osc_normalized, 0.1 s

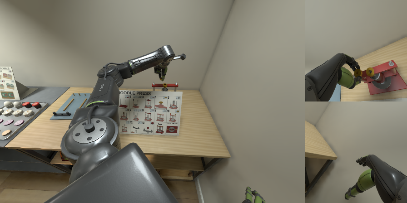R 368 -134 72, 58 0 -81, 81 -2 58, 96, tips 15 -12 123, 21 106 124, 4 106 125, -13 107 122, -28 104 102. L 527 527 280, 0 0 -100, -46 -89 -1, 21, tips 15 -29 124, 24 -65 125, 7 -65 125, -10 -42 56, -22 -41 51. Base. Head 51 43. Camera 74 67 645, 46 57 -68, 78 -63 0

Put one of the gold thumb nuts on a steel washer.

[0.000, 0.000, 0.000, 0.000, 0.000, 0.000, -1.00, 0.000, 0.000, 0.000, 0.000, 0.000, 0.000, 0.000, 0.000, 0.000, 0.000, 0.000, 0.000, 0.000, 0.000, 0.000, 0.118, -0.078, -0.007, -0.004, 0.003, 0.039, 0.87, 0.006, 0.005, 0.000, 0.000, 0.000, 0.000, 0.000, 0.000, 0.000, 0.000, 0.000, 0.000, 0.000, 0.000, 0.000, 0.000, 0.000, 0.000, 0.000, 0.000]
